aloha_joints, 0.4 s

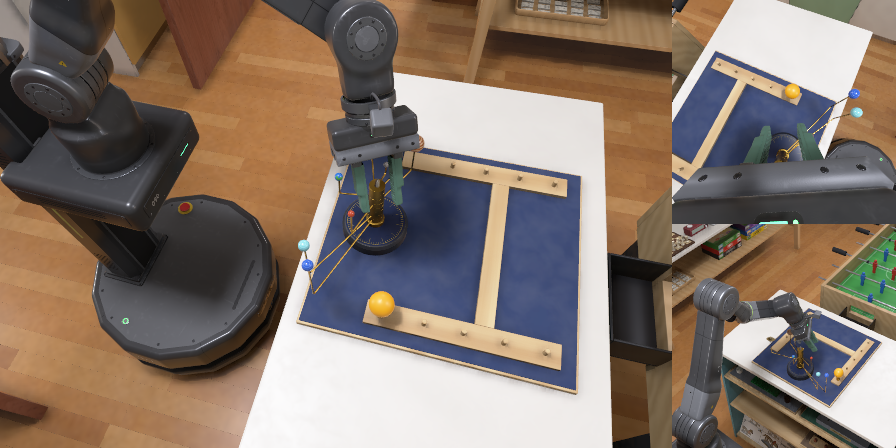R joints -7 35 89 -35 49 -92, 615 -83 192, 24 -40 -88, -86 -51 0, 37. Torso joints 445. Camera 682 -452 758, -18 48 -86, 96 28 -4
[-0.121, 0.617, 1.555, -0.606, 0.853, -1.606, 0.34, 0.445]

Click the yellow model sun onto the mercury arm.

[0.046, 0.738, 1.483, -0.564, 0.731, -1.788, 0.47, 0.445]
